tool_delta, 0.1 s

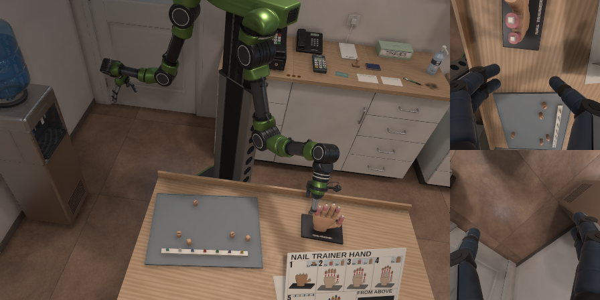R -529 1318 1739, 0 100 0, -72 0 -69, 126, tips 0 -75 146, 12 74 147, -12 74 147. L 411 1116 829, 1 100 6, -16 6 -98, 69, tips 0 44 146, 12 -43 147, -12 -42 147. Base. Camera 2182, 4 71 70, 100 -6 0

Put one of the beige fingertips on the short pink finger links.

R500500500500500500500 L420525513498500504501t500500500i500500500m500500500 B500500500
